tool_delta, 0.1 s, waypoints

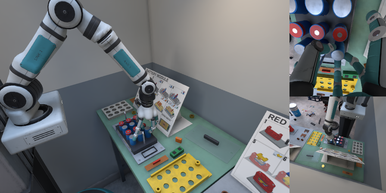R -43 569 663, -9 100 0, 94 9 -33, 27, tips 0 -19 146, 89 -29 145, 12 18 146, -13 18 147, -99 -33 140. Base. Camera 656, -5 49 87, 100 10 0

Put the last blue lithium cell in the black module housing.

R500500506501502499485t500516490i500500500m491489493r509484491l500500501
